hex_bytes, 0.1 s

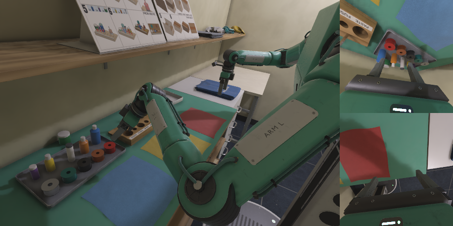R 369 384 1067, 0 100 0, 50 0 87, 110. L -158 416 579, -60 80 4, -8 -2 -100, 66. Base. Camera 546, 5 48 88, 99 -10 0

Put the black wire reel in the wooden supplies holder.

8008008008008008000007C58518617887D7781666800800800
